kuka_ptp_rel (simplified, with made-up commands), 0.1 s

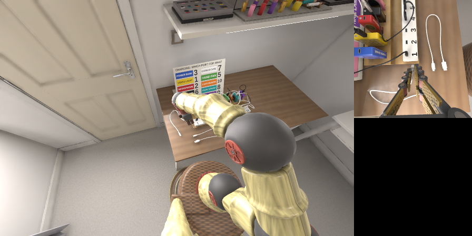R joints -25 -25 71 86 -22 52 -68, 446 101 83, 8 -29 -95, -96 -28 0, 7. Torso joints 119. Base. Camera 43 194 814, 51 0 -86, 1 -100 0

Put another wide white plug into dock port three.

PTP_REL {A1 0.20, A2 -0.72, A3 -1.61, A4 0.27, A5 0.51, A6 1.87, A7 -1.09}
GRIP(0.0)
